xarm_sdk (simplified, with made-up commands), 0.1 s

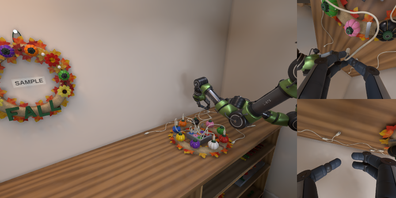R 626 -40 133, 77 -1 -63, -19 95 -25, 22, tips 0 -20 129, 12 19 130, -12 19 130. L 630 101 176, -23 -54 -81, 84 31 -44, 0, tips 0 6 144, 12 -8 146, -12 -1 145. Base. Camera -89 1071 630, 81 -50 -31, -53 -85 -3
right.set_servo_cartesian([625.7, -40.2, 133.2, -158.6, 47.2, -152.7])
right.set_gripper_position(151)
right.move_thumb(0.0, -20.4, 129.1)
right.move_index(11.5, 19.0, 130.4)
right.move_middle(-11.5, 19.3, 130.4)
left.set_servo_cartesian([629.6, 101.0, 175.9, -151.3, 22.9, 122.0])
left.set_gripper_position(0)
left.move_thumb(0.0, 6.2, 144.2)
left.move_index(11.5, -8.3, 146.5)
left.move_middle(-11.5, -1.1, 144.9)
base.move(0.0, 0.0, 0.0)

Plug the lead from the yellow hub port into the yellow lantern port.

right.set_servo_cartesian([637.0, -48.1, 134.6, -171.7, 41.4, -167.9])
right.set_gripper_position(152)
right.move_thumb(0.0, -20.4, 129.0)
right.move_index(11.5, 19.2, 130.3)
right.move_middle(-11.5, 19.4, 129.9)
left.set_servo_cartesian([621.6, 163.0, 186.5, -156.5, 19.2, 123.9])
left.move_thumb(0.0, -7.3, 137.2)
left.move_index(11.5, 5.2, 140.5)
left.move_middle(-11.5, 7.0, 140.4)
base.move(-0.1, -0.1, 0.0)
